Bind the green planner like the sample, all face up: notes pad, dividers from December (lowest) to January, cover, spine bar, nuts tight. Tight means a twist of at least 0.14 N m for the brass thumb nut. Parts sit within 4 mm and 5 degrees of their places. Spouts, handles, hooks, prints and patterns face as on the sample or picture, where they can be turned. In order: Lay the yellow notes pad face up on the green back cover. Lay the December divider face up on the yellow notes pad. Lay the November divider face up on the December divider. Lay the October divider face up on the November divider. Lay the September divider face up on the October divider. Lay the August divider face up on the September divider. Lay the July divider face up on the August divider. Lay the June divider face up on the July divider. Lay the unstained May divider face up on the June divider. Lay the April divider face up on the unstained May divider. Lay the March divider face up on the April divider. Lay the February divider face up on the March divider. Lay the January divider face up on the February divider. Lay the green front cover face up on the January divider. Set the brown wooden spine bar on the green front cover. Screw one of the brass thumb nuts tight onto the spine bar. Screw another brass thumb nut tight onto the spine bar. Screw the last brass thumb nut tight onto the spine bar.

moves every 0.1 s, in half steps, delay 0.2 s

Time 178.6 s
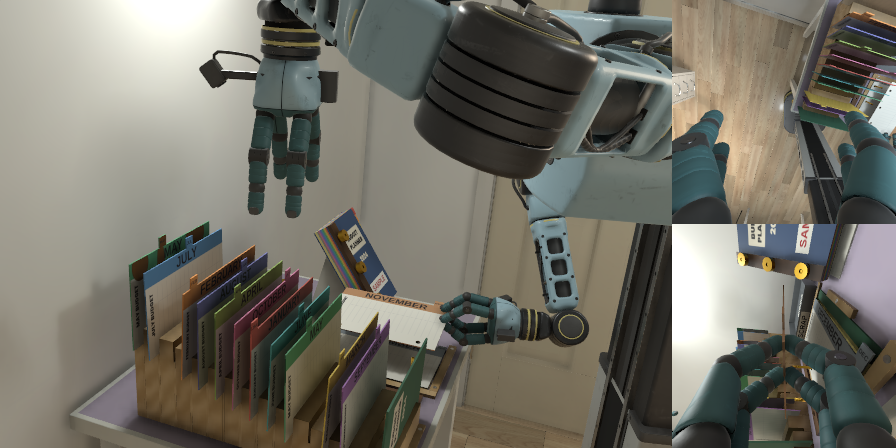C519 R561644532401503516505599510000t518494630i519506631m481506631r481495630e603577560 L489550420500600500511500599112t519566631i519434631m481434631r481566631e527514356

R501500496
R497504491
R493506481
R491510475
R491510475t501521487m499468476r499529479
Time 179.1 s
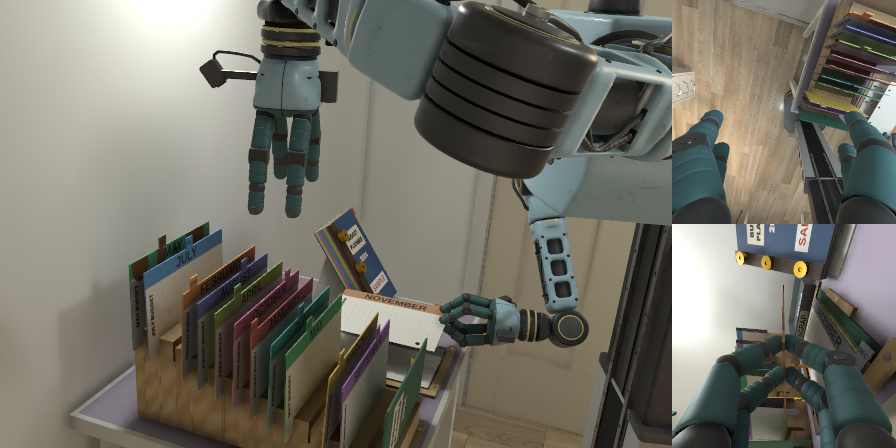C519 R560644531401503516505599510000t518494630i519506631m481506631r481495630e603577560 L489550420500600500511500599112t519566631i519434631m481434631r481566631e527514356

R493512481
R496514489
R499514496
R502514499
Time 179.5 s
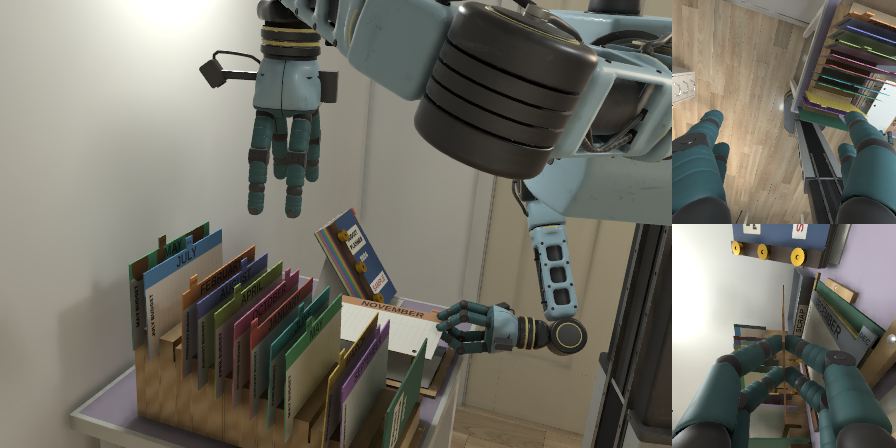C519 R559646527401503516505599510000t519494630i519506631m481506630r481494630e603579556 L489550420500600500511500599112t519566631i519434631m481434631r481566631e527514356

R503514501499500498500
R502518499495500498500
R502522499490502495500
R503526501486502490500
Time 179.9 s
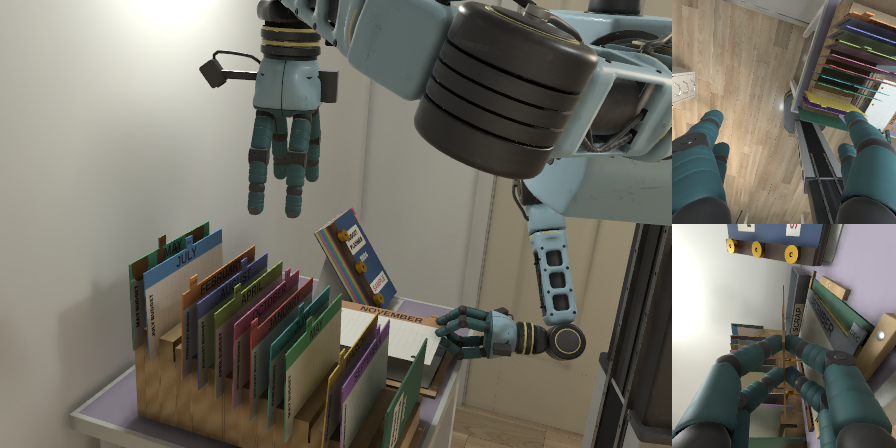C519 R558649527401504516505599510000t519494630i519506631m481506630r481494630e603580554 L489550420500600500511500599112t519566631i519434631m481434631r481566631e527514356

R501526502483502487500
R501520502482500479500
R501514502483500474500e492482539
R501506502486500473500
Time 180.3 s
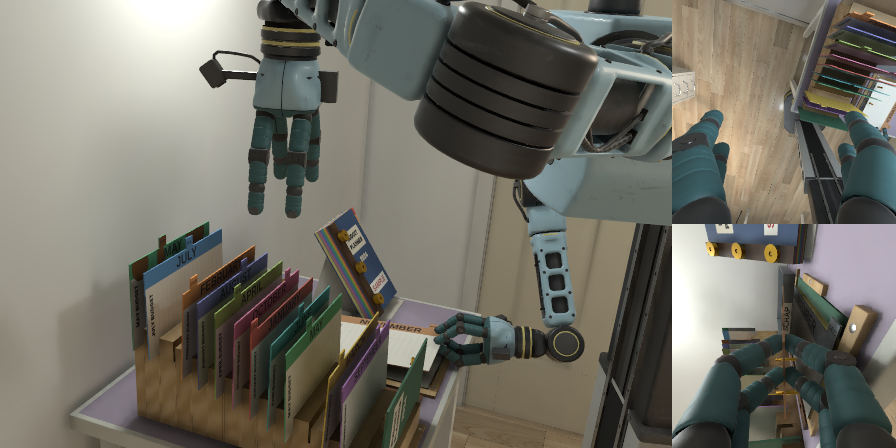C519 R558654527402511517511599502000t519494630i519506631m481506630r481494630e603581553 L489550420500600500511500599112t519566631i519434631m481434631r481566631e527514356

R503502501492500477500
hold
hold
hold
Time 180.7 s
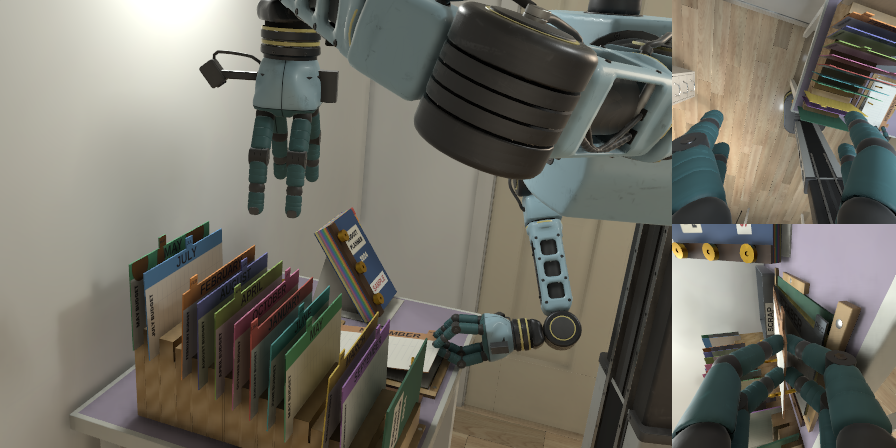C519 R558655527405526516526596494000t519495630i519506631m481506631r481494630e602578559 L489550420500600500511500599112t519566631i519434631m481434631r481566631e527514356

hold
Rt500511495i500481490m500482490r500516491
Rt500499500i500499500m500500499r500501500
Rt500498500i500502500m500502500r500498500
Rt500496500i500504500m500504500r500496500
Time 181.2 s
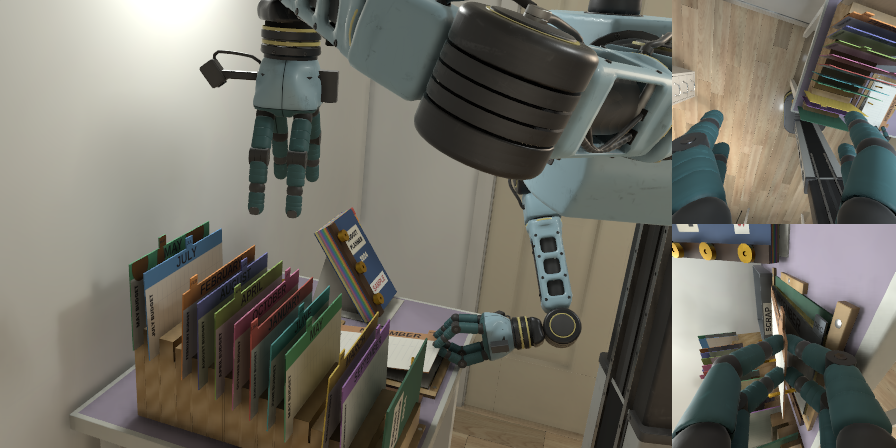C519 R558655527405527515527596494000t519494630i519506631m481506631r481494630e602577560 L489550420500600500511500599112t519566631i519434631m481434631r481566631e527514356

Rt500494500i500507499m500505500r500493500
Rt500493500i500507499m500506500r500493500
Rt500496501i500504500m500504500
hold
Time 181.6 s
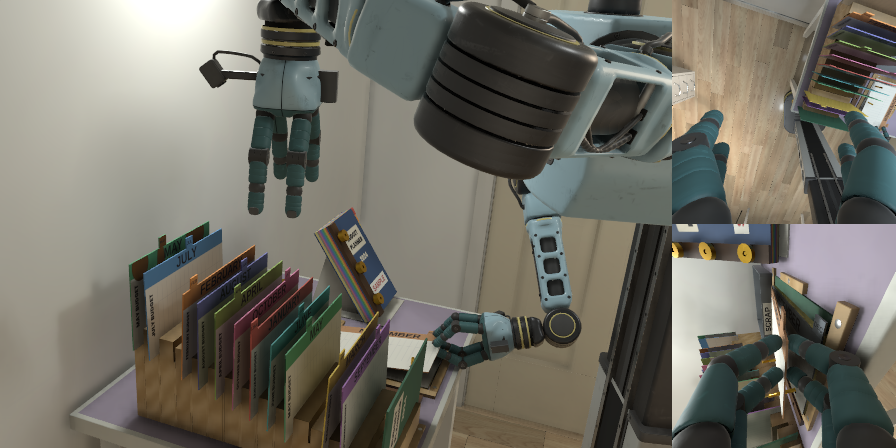C519 R558655527405528515527596494005t519490630i519511632m481511631r481490630e602577560 L489550420500600500511500599112t519566631i519434631m481434631r481566631e527514356

hold
Rr500500501
R504498499
R508498497
R515498495
R524498490
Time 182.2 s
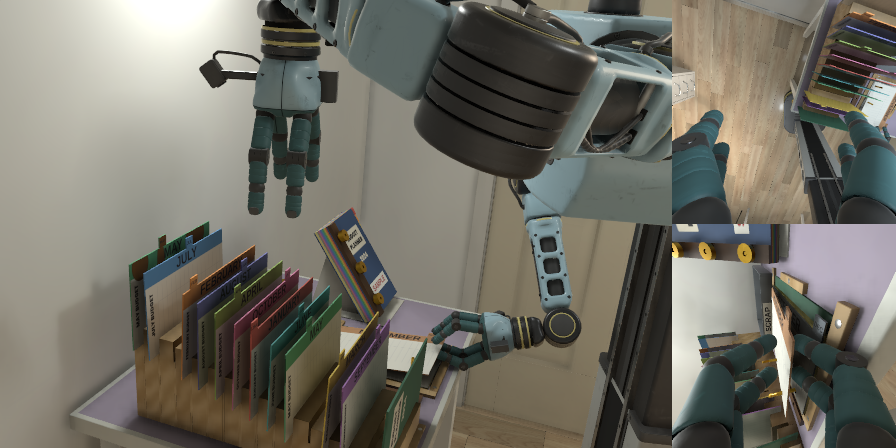C519 R558655527405528515527596494013t519486631i519515632m481515631r481485631e602577560 L489550420500600500511500599112t519566631i519434631m481434631r481566631e527514356

R533494486
R539486484503498501500
R535466486506492504500
R527442486513486508500
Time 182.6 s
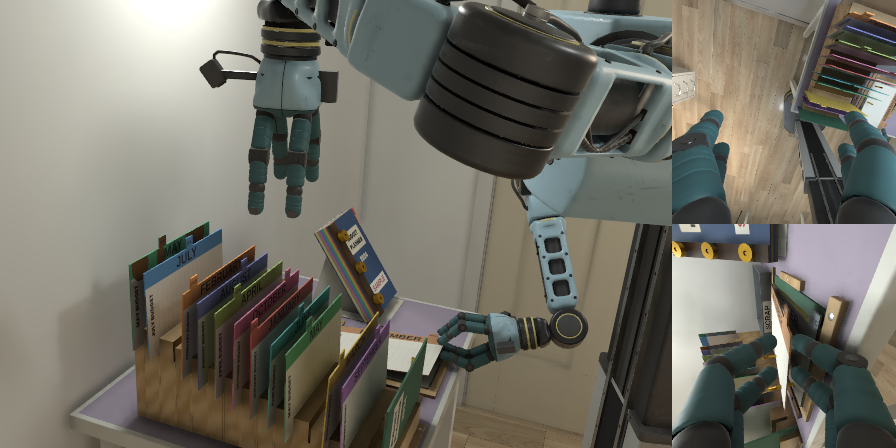C519 R562655526405528515527596494013t519486631i519515632m481515631r481485631e603577560 L489550420500600500511500599112t519566631i519434631m481434631r481566631e527514356

R511418490520480514500
R495400493526476519500e489460555
R480390496529472522500e479452562
R467388497531470521500
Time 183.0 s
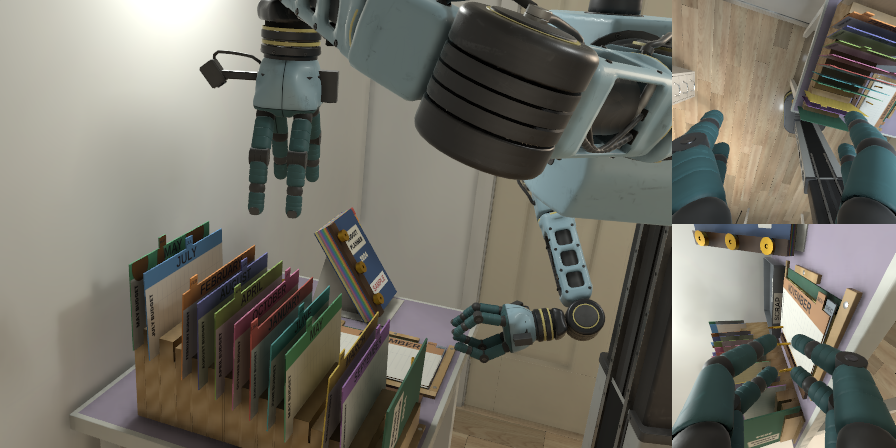C519 R566646523403524510524597502013t519486631i519515632m481515631r481485631e605574563 L489550420500600500511500599112t519566631i519434631m481434631r481566631e527514356

R457392498533468522500
R449394499533468522500
R447398499533468522500
R445398500531468523500
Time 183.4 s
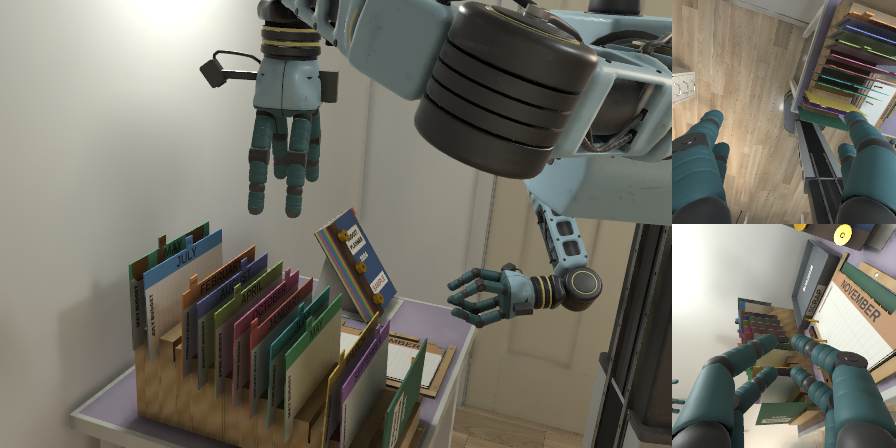C519 R561628522401512497511597522013t519486631i519515632m481515631r481485631e602565574 L489550420500600500511500599112t519566631i519434631m481434631r481566631e527514356

R446398498531468523500
R446396498531468523500
R444396498531468523500
R444396498531466523500
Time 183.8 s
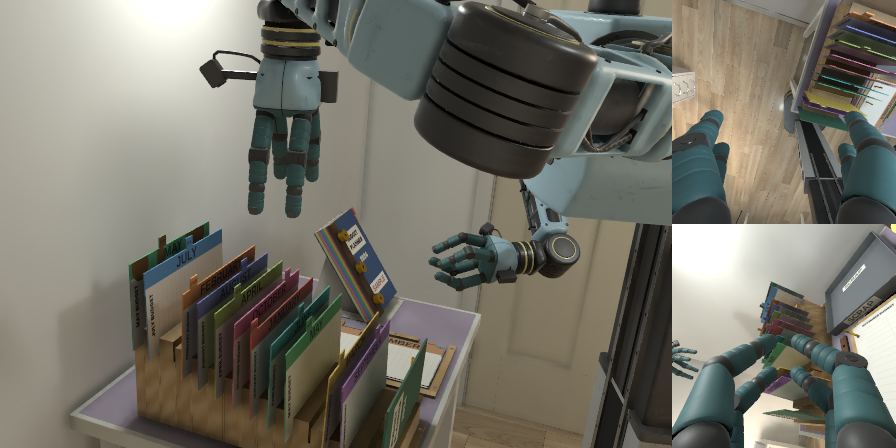C519 R552610522402503480495591541013t519486631i519515632m481515631r481485631e598552584 L489550420500600500511500599112t519566631i519434631m481434631r481566631e527514356

R444398498533466522500
R446398498533468522500
R446408496533468522500
R443426494531468521500
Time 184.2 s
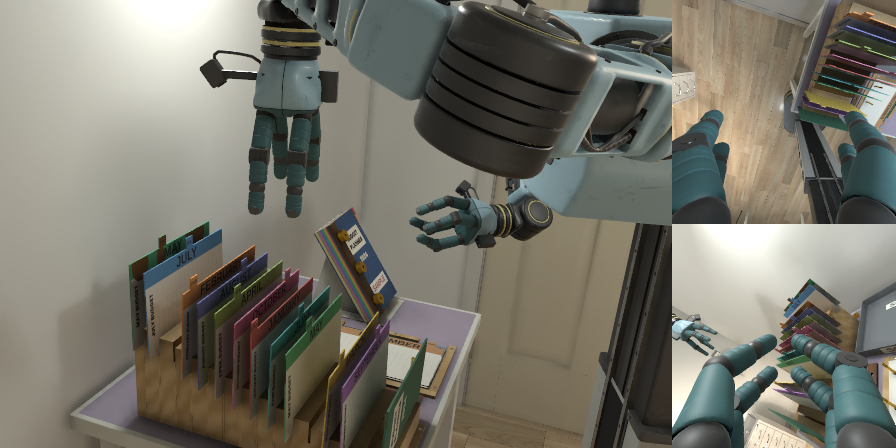C519 R542592521408497461475580554013t519486631i519515632m481515631r481485631e595535590 L489550420500600500511500599112t519566631i519434631m481434631r481566631e527514356

R440452491531468521500
R437480490531470521500
R436502486531470521500
R435516484531470521500
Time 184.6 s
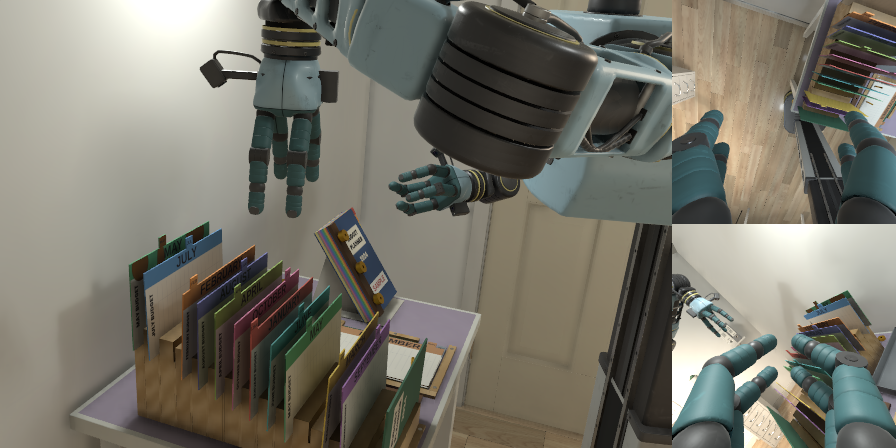C519 R532579520417495444455565561013t519486631i519515632m481515631r481485631e594519591 L489550420500600500511500599112t519566631i519434631m481434631r481566631e527514356

R435522483533470520500
R433524483532470519500
R433524483532470519500
R433522483532470519500
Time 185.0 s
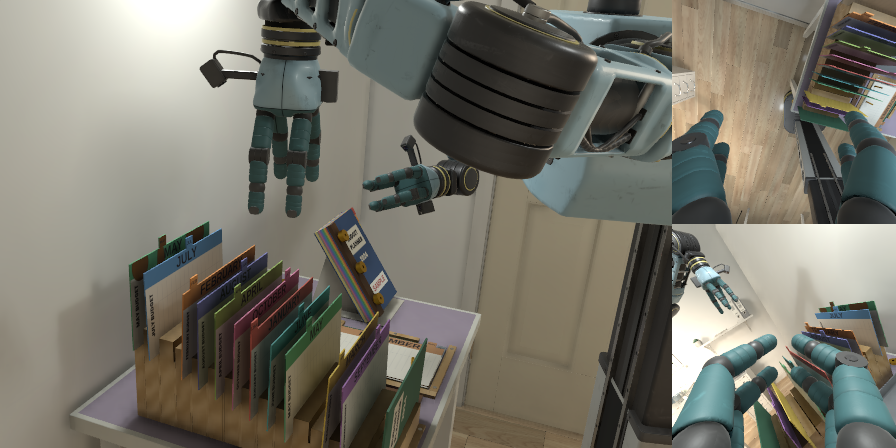C519 R521581517430497429436546561013t519486631i519515632m481515631r481485631e593523592 L489550420500600500511500599112t519566631i519434631m481434631r481566631e527514356

R433524483534470520500
R433524483534472520500
R431524484532472519500
R435524483532472519500
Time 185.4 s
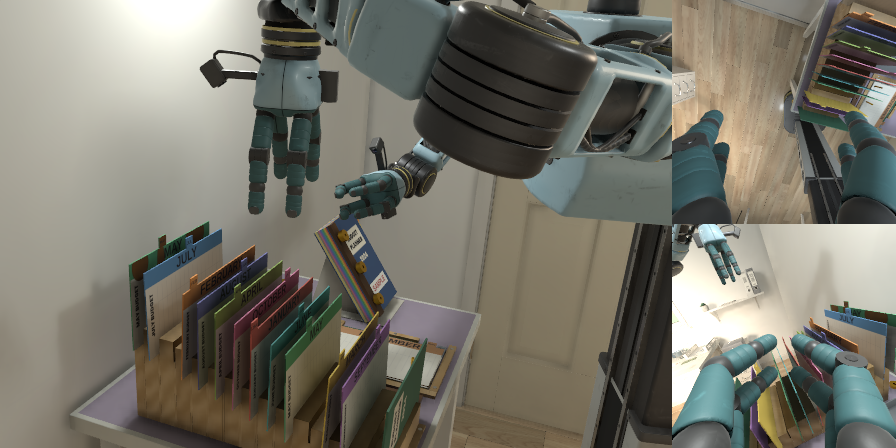C519 R509585514445504417421527554013t519486631i519515632m481515631r481485631e588532591 L489550420500600500511500599112t519566631i519434631m481434631r481566631e527514356

R441530482529474517500
R450538484526478514500
R465550485518484511500
R479564488513490506500
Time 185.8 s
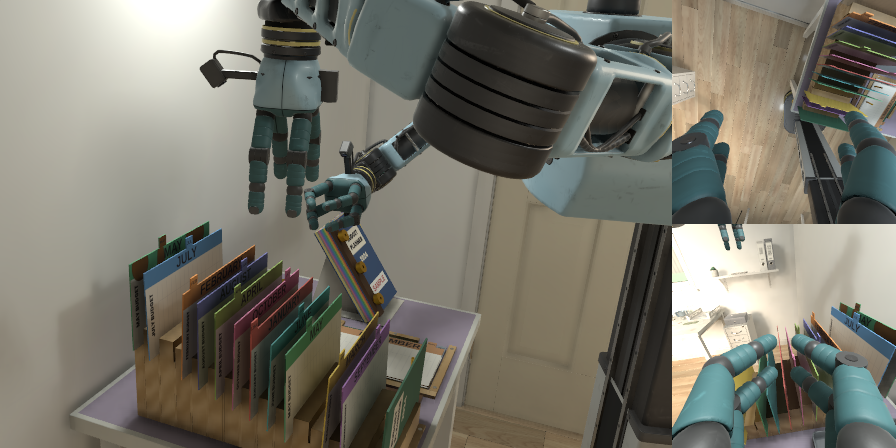C519 R498590511458514410410508543013t519486631i519515632m481515631r481485631e579541588 L489550420500600500511500599112t519566631i519434631m481434631r481566631e527514356

R490570489e464536476
R496572489
R497564486
R497554484
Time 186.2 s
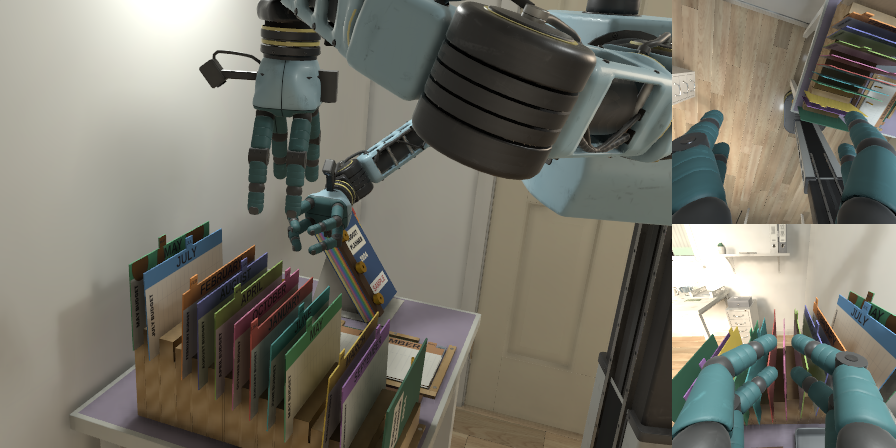C519 R492600509465520409407500536013t519486631i519515632m481515631r481485631e572548584 L489550420500600500511500599112t519566631i519434631m481434631r481566631e527514356

R496544482
R496538482
R496534482
R496530482
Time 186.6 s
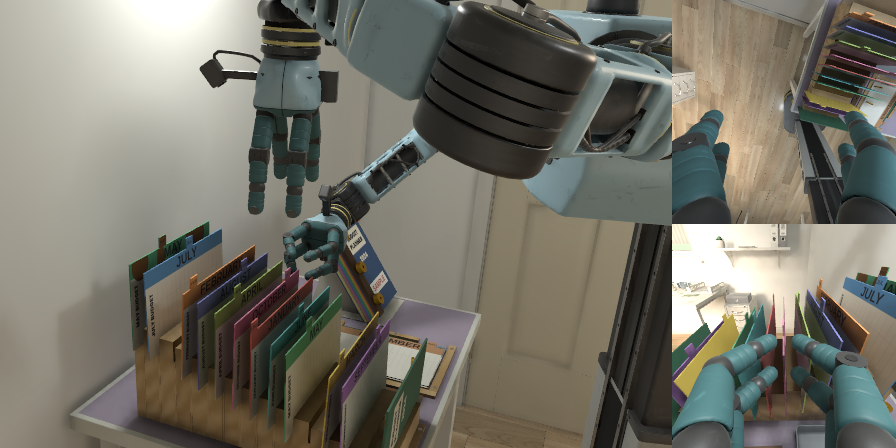C519 R491610506465520409407500536013t519486631i519515632m481515631r481485631e568554580 L489550420500600500511500599112t519566631i519434631m481434631r481566631e527514356

R497522486
R499516490
R500508494
hold
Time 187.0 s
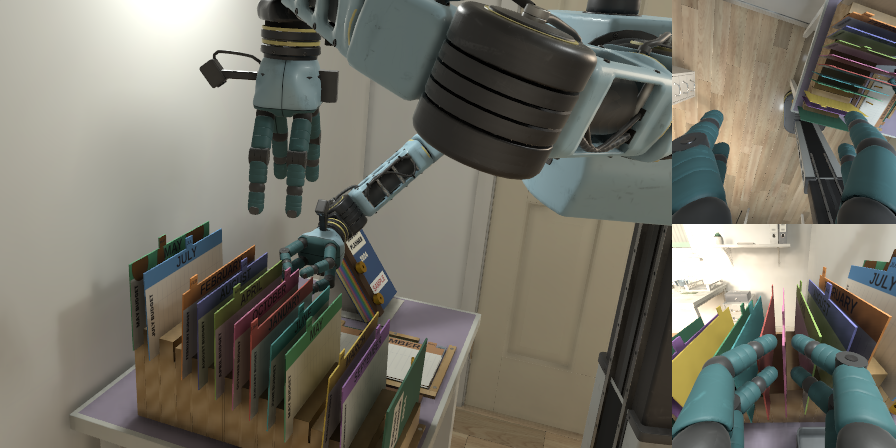C519 R490616503465521409407500536013t519486631i519515632m481515631r481485631e566558577 L489550420500600500511500599112t519566631i519434631m481434631r481566631e527514356

Rt499499500
Ri500500499
Rt499498500
hold
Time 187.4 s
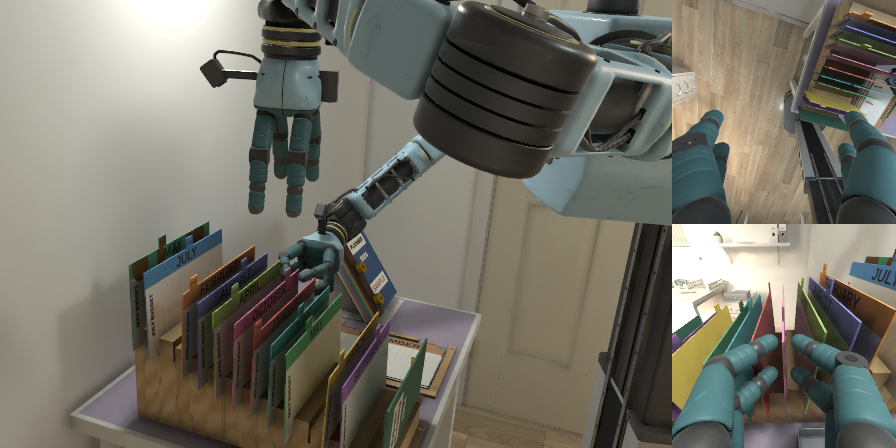C519 R490617503464521409407500536012t518487631i519514631m481515631r481485631e565558576 L489550420500600500511500599112t519566631i519434631m481434631r481566631e527514356

Rt500504500i500496500m500495500r500506499
Rt500503501r500506500
Rt500504501m500495500
Rt500504500i500496500m500495500r500505500
R502500499t500506500i500496500m500495500r500505500
Ri500496500m500495500
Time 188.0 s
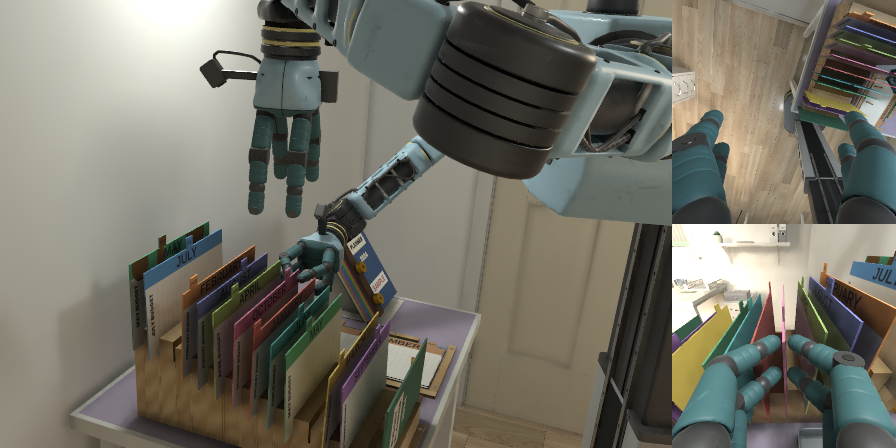C519 R490617502464521409407500536005t518490631i519511631m481510631r481490631e565558576 L489550420500600500511500599112t519566631i519434631m481434631r481566631e527514356

R502494499t501500500i500496501m500500499r500501500
R502484499t500508495i500488494m500486493r500513493
R502466499t500517490i500476485m500473484r500525484
R503442501t500524485i500468476m500466476r500534475
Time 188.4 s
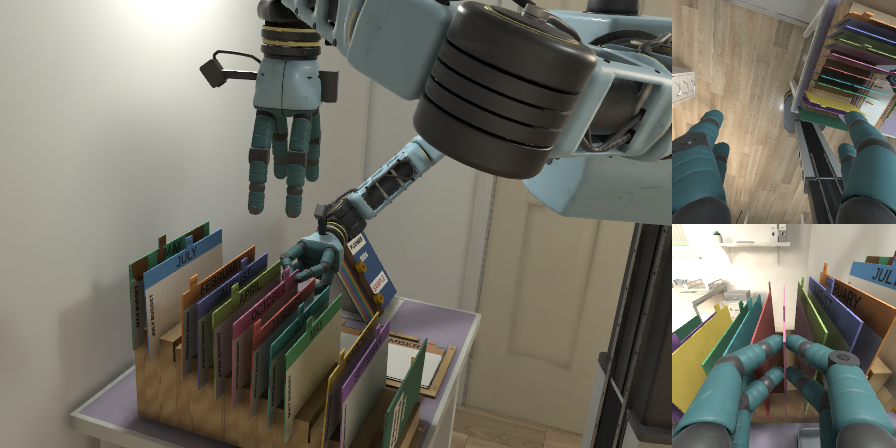C519 R490617502464521409407500536000t518493632i519508632m481509632r481493632e565558576 L489550420500600500511500599112t519566631i519434631m481434631r481566631e527514356

R503416503t500522486
R505392507i500469478r500532477
R508378510
R510368516t500521487
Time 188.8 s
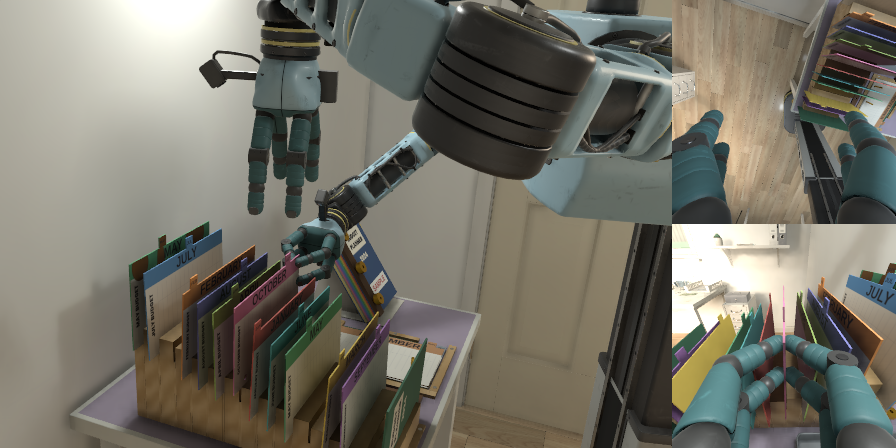C519 R490609503464521409407500537000t518495630i519506630m481506631r481495631e567554580 L489550420500600500511500599112t519566631i519434631m481434631r481566631e527514356

R512368517
R514370521496500499500
R521386523493504498500
R531412527486508496500
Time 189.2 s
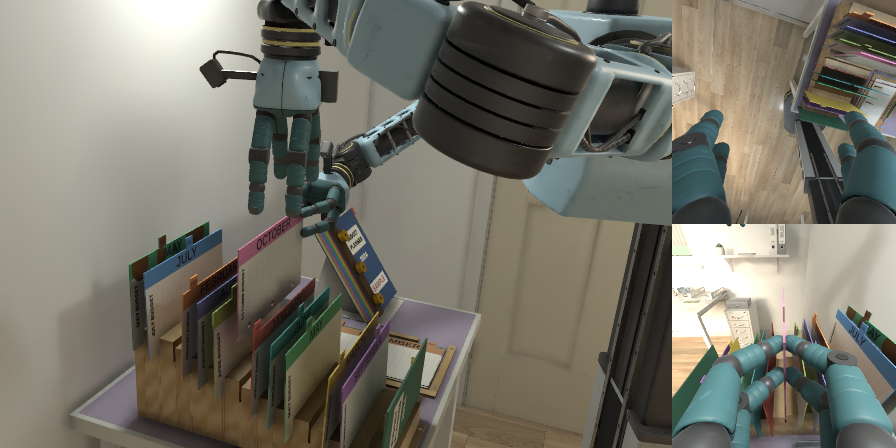C519 R491587505464522409407500537000t518495630i519506630m481506631r481495631e572541587 L489550420500600500511500599112t519566631i519434631m481434631r481566631e527514356

R545442533478516493500
R559474537473522488500
R567494540468526488500
R571506541466528487500
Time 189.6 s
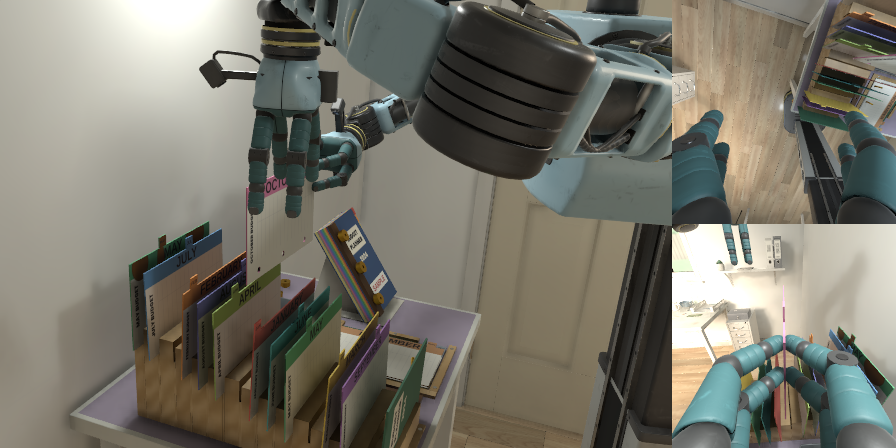C519 R496571510460517410409505541000t518495630i519506630m481506631r481495631e581531591 L489550420500600500511500599112t519566631i519434631m481434631r481566631e527514356

R572508543465528485500
R572508543465530485500
R571512539465530485500
R571518535466530487500
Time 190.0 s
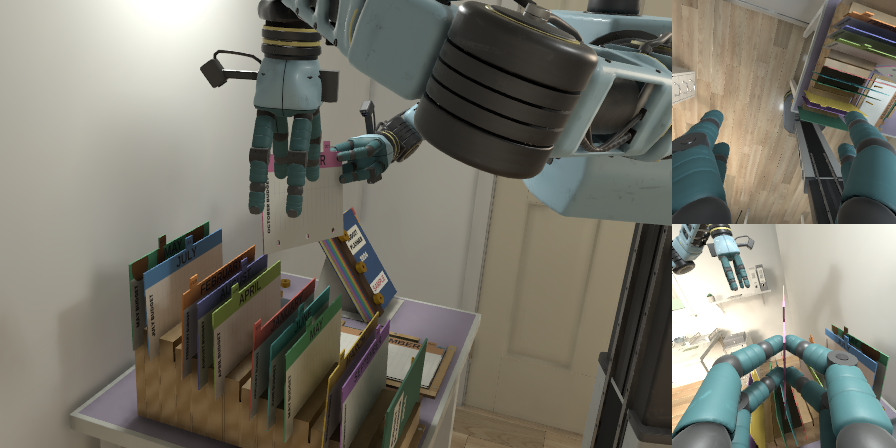C519 R507570517447504415418521553000t518495630i519506630m481506631r481495631e592523592 L489550420500600500511500599112t519566631i519434631m481434631r481566631e527514356

R572526530466530487500
R572534524466530487500
R572542519465530485500
R571546516465528485500
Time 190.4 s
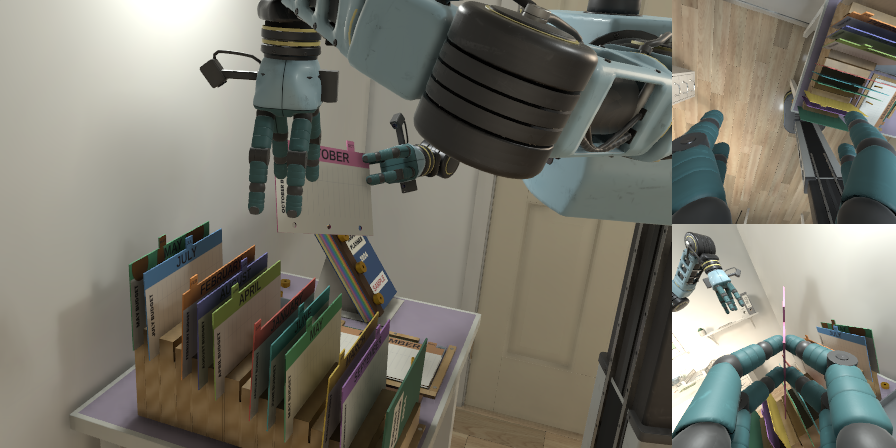C519 R519572524432493427431540561000t518495630i519506630m481506631r481495631e597517591 L489550420500600500511500599112t519566631i519434631m481434631r481566631e527514356

R572548513466528487500
R572548513466528487500
R572548511466530487500
R572548511465530485500
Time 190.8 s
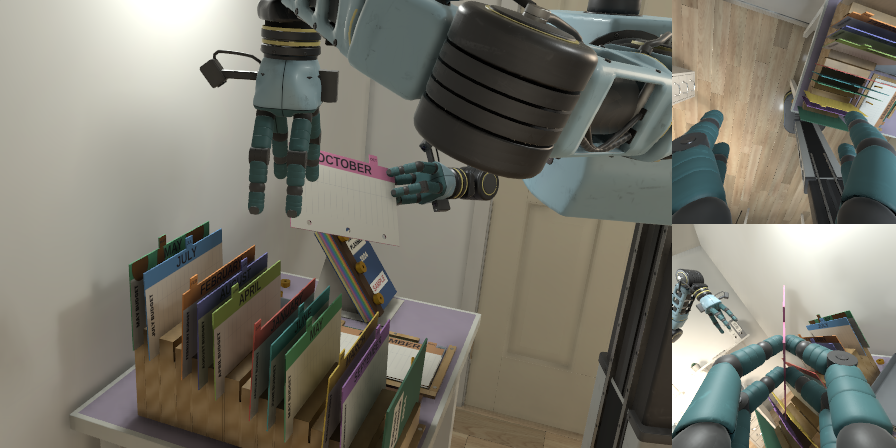C519 R530580528419487442447558562000t518495630i519506630m481506631r481495631e596521591 L489550420500600500511500599112t519566631i519434631m481434631r481566631e527514356

R570550507465528485500
R565554505465528485500
R559562499464528487500t500521488i500469477r500532476
R553568494464530487500
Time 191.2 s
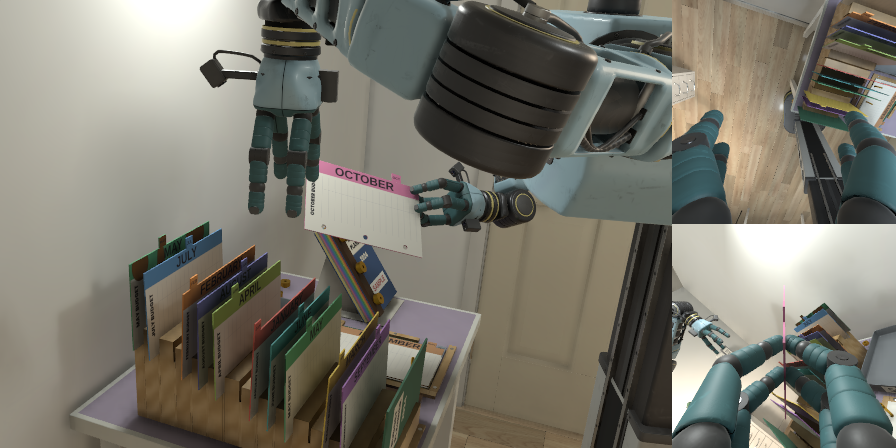C519 R542588531409485461464574557000t518495630i519506630m481506631r481495631e594531591 L489550420500600500511500599112t519566631i519434631m481434631r481566631e527514356

R549572489465530485500e490600465
R547574488465530485500
R544578487465528485500
R540582488466528487500e516584450
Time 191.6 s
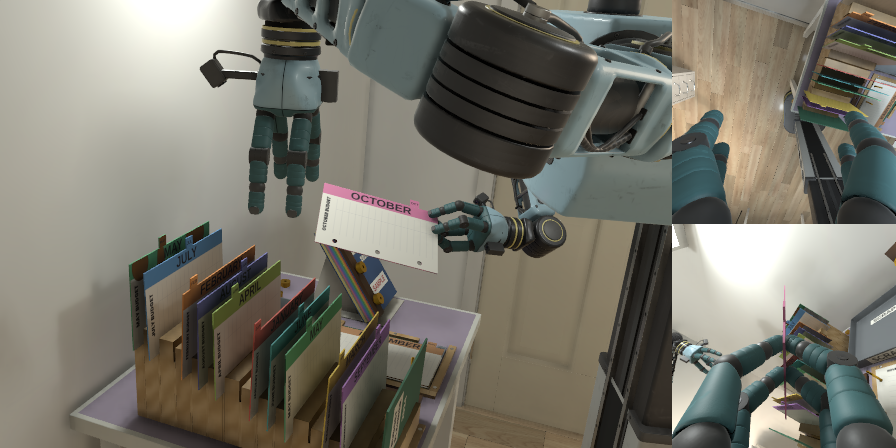C519 R551599532403487481480587545000t518495630i519506630m481506631r481495631e593546587 L489550420500600500511500599112t519566631i519434631m481434631r481566631e527514356

R535590492466528487500e532574446
R527602497468528486500e547566441
R520610502470526487500e554560437
R512616504475522488500e547556435
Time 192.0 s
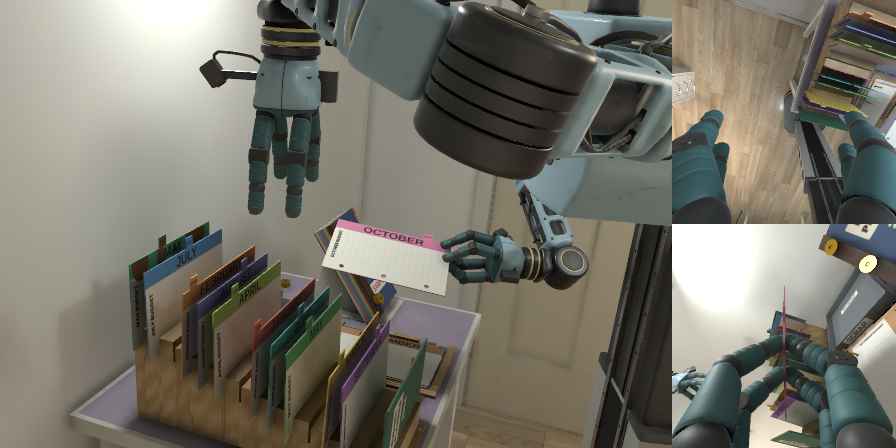C519 R558614531400493500493596529000t518495630i519506630m481506631r481495631e595561579 L489550420500600500511500599112t519566631i519434631m481434631r481566631e527514356

R508608506482516489500
R504594505489510491500
R503570501494506494500
R503548501
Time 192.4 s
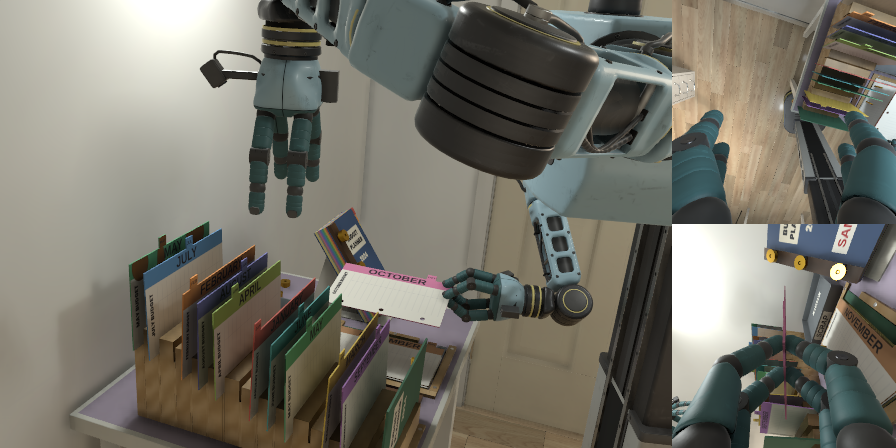C519 R560633532401500513502599514000t518495630i519506630m481506631r481495631e603571567 L489550420500600500511500599112t519566631i519434631m481434631r481566631e527514356

R502528499
hold
hold
hold
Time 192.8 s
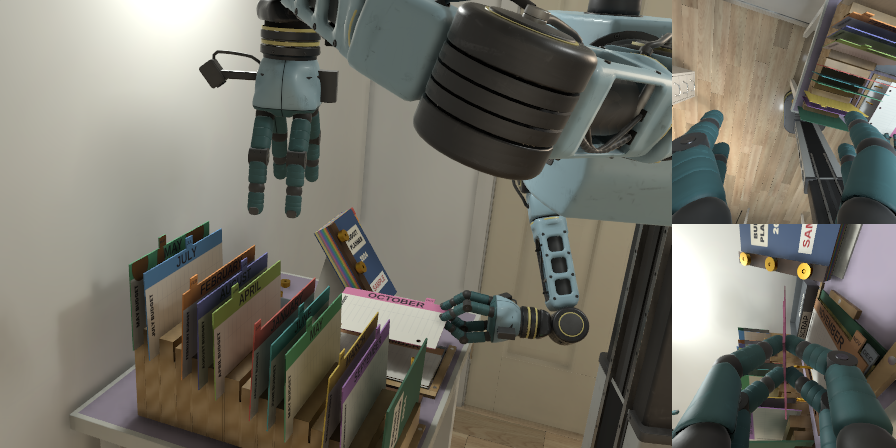C519 R561643532401503516505599511000t518495630i519506630m481506631r481495631e604576561 L489550420500600500511500599112t519566631i519434631m481434631r481566631e527514357

hold
R501500496
R499502490
R493502481
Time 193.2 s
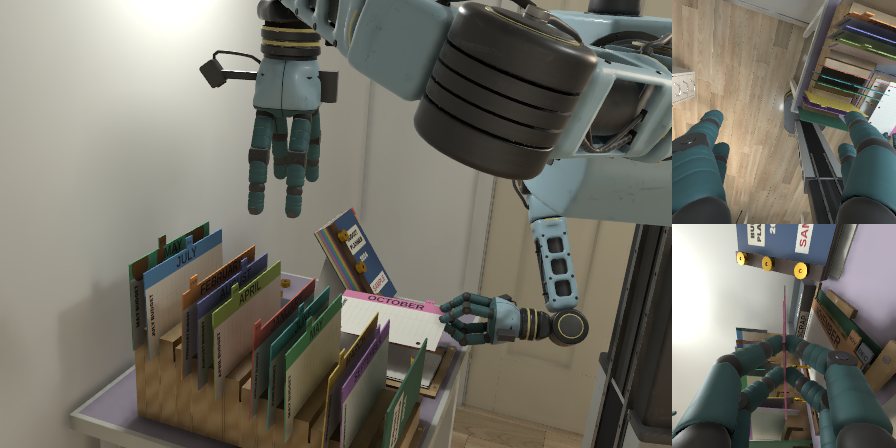C519 R561644532401504516505599511000t518495630i519506630m481506631r481495631e604576560 L489550420500600500511500599112t519566631i519434631m481434631r481566631e527514357

R490504476500502500500
R490506476
R494510483t500520488i500468476
R499512490
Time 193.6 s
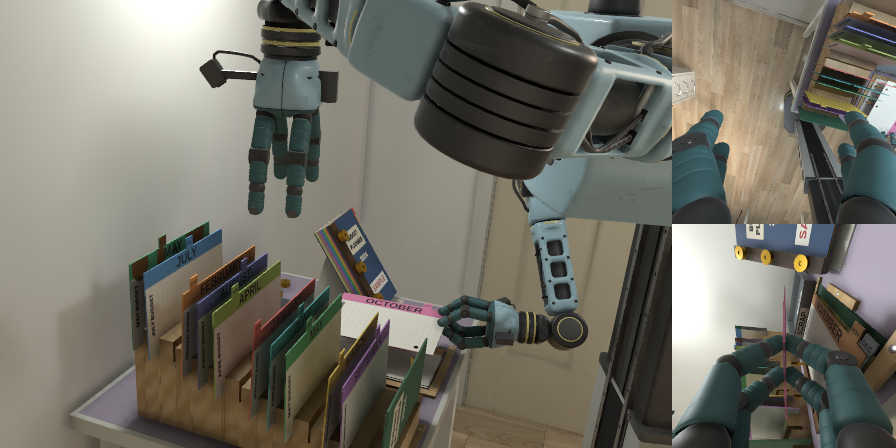C519 R559645529401504517506599511000t518495630i519506630m481506631r481495631e603577559 L489550420500600500511500599112t519566631i519434631m481434631r481566631e527514357

R501512496
R502514499
R502514499
R502514499498500501500
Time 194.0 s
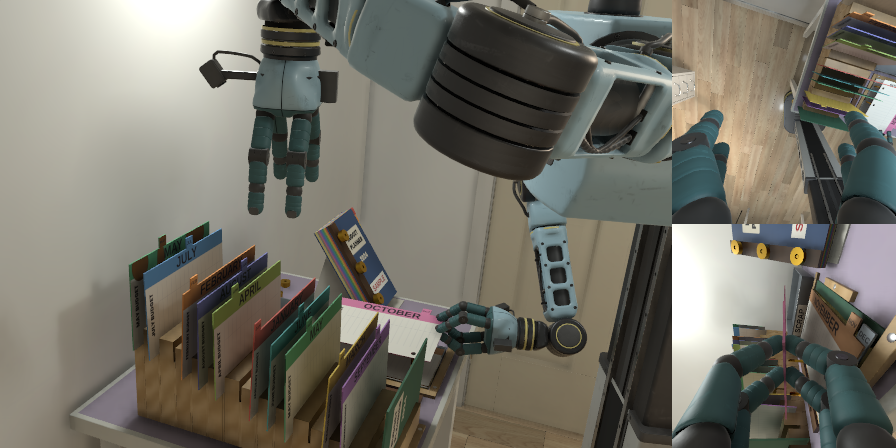C519 R558647527402504517506599511000t518495630i519506630m481506631r481495631e603579556 L489550420500600500511500599112t519566631i519434631m481434631r481566631e527514357

R502516499496500499500
R503520501493500498500
R503524501488500496500
R501526502485502493500
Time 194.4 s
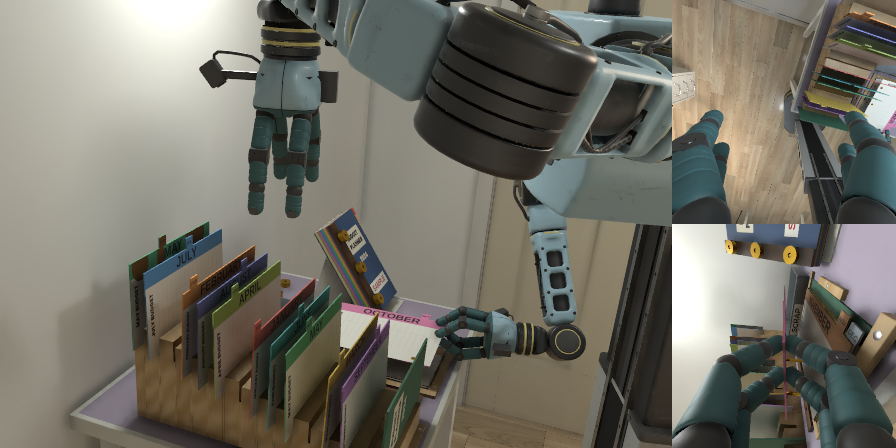C519 R558649527402504517506599509000t518495630i519506630m481506631r481495631e603580554 L489550420500600500511500599112t519566631i519434631m481434631r481566631e527514357

R501524502483502487500
R500518500484502478500
R503508501484500474500e494478542
R503502501489500474500
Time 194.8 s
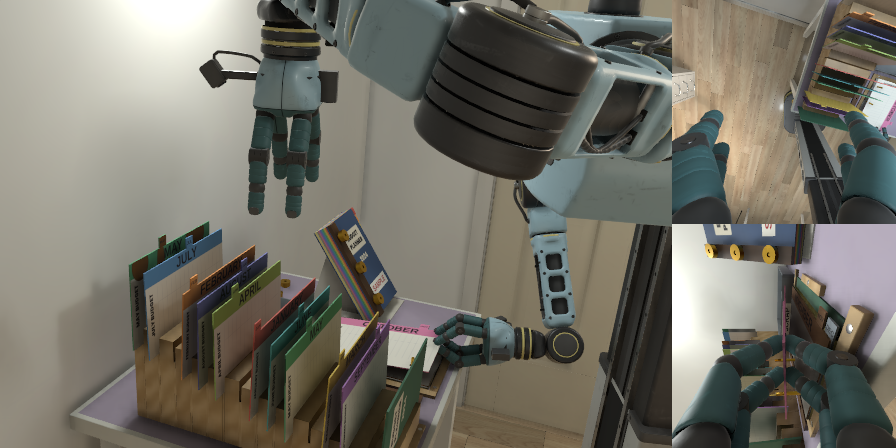C519 R558654527402511517511599500000t518495630i519506630m481506631r481495631e603581552 L489550420500600500511500599112t519566631i519434631m481434631r481566631e527514357

R503500501492500477500
hold
hold
hold
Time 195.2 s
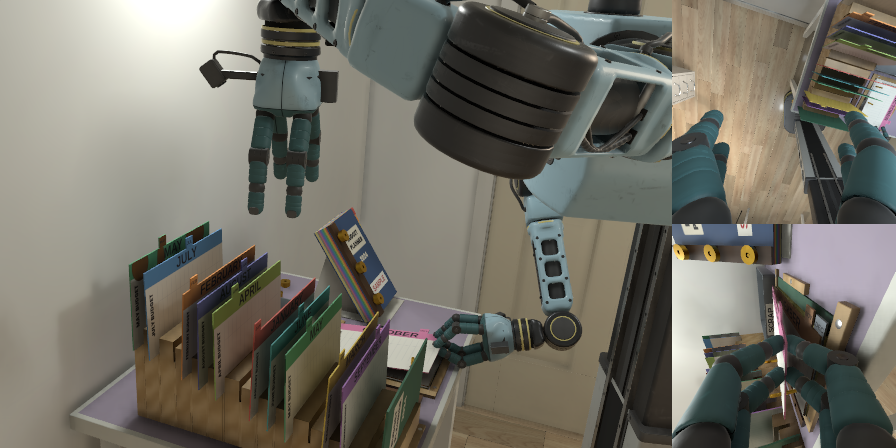C519 R558655528405526516525597494000t518495630i519506630m481507631r481495630e602578559 L489550420500600500511500599112t519566631i519434631m481434631r481566631e527514356

hold
Rt500510495i500482489m500482490r500518490
Rt500499500i500499500m500500499r500501500
Rt500498500i500502500m500502500r500498500
Rt500496500i500504500m500503500r500496500
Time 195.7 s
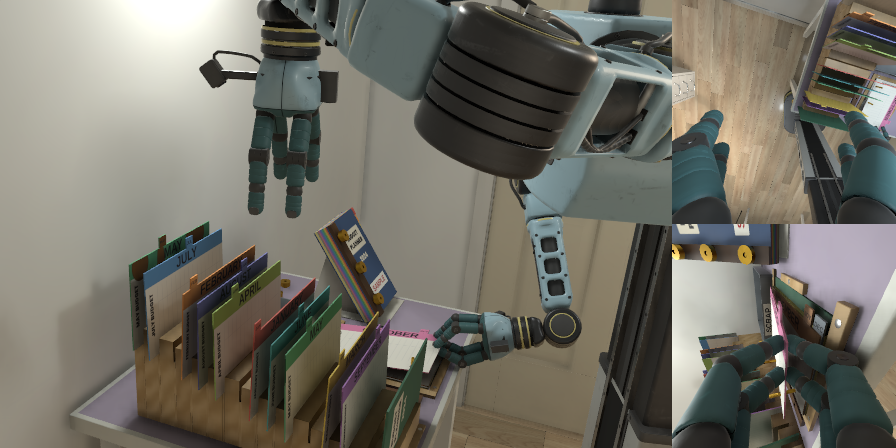C519 R558655528405527516527596494000t518495630i519507631m481507631r481495630e602577560 L489550420500600500511500599112t519566631i519434631m481434631r481566631e527514356

Rt500494500i500506500m500505500r500492500
Rt500493501i500506500m500505500r500491500
Ri500504500r500494500
Rr500498500
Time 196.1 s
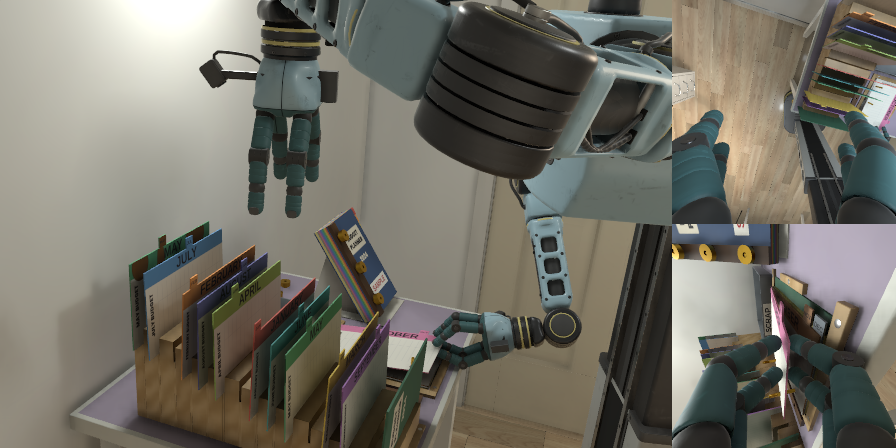C519 R558655528405528516527596494007t518489630i519512631m481512631r481489631e602577560 L489550420500600500511500599112t519566631i519434631m481434631r481566631e527514356

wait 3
R508498497
R515498495
R526498489
R531494487
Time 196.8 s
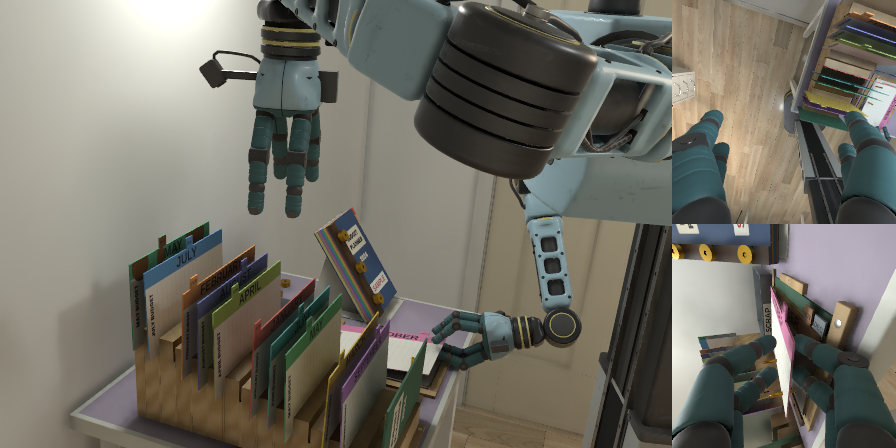C519 R558655527405528516527596494014t518485631i519515631m481515631r481486631e602577560 L489550420500600500511500599112t519566631i519434631m481434631r481566631e527514356

R537486485503498501500
R535470486506494504500
R529448486511488509500i500499500
R518426490519480512500
